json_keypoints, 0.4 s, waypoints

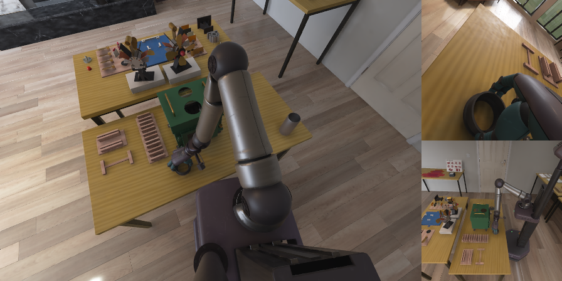R 326 244 30, 0 0 -100, -11 99 0, 69, tips 15 5 124, 24 88 125, 6 88 125, -10 40 64, -21 39 58. Base. Camera 6 146 881, 46 -7 -88, -14 -99 0
{"arm": {"points": [326.2, 243.9, 149.7, 331.3, 200.1, 29.7, 321.3, 288.1, 29.8], "thumb": [14.9, 4.5, 124.4], "index": [23.8, 87.8, 125.2], "middle": [5.9, 88.2, 125.0], "ring": [-9.7, 40.3, 64.3], "little": [-21.2, 39.0, 58.0]}, "base": [0.0, 0.0, 0.000]}

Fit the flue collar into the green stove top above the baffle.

{"arm": {"points": [326.2, 244.8, 179.5, 330.4, 208.8, 59.5, 322.2, 281.1, 59.6], "thumb": [15.9, 26.5, 123.4], "index": [22.8, 75.8, 125.2], "middle": [5.9, 77.2, 124.0], "ring": [-9.7, 40.2, 59.8], "little": [-20.1, 40.0, 54.3]}, "base": [0.1, 0.0, 0.000]}
